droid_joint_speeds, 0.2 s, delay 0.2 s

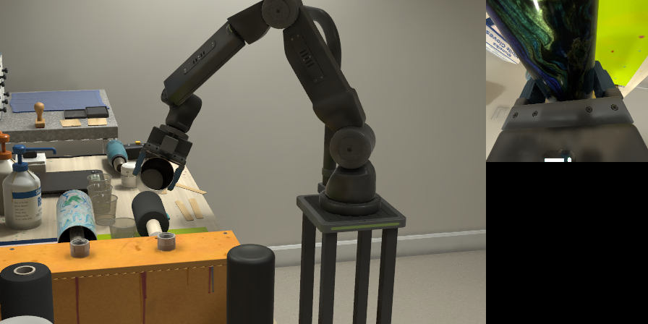R joints 30 25 108 48 41 -147, 405 -163 949, 46 31 -84, -89 21 -41, 74. Camera 620 1566 1502, -23 -93 -28, -97 23 1

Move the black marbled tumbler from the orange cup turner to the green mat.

[0.29, 0.08, 0.02, 0.44, 0.61, -0.21, 0.31]
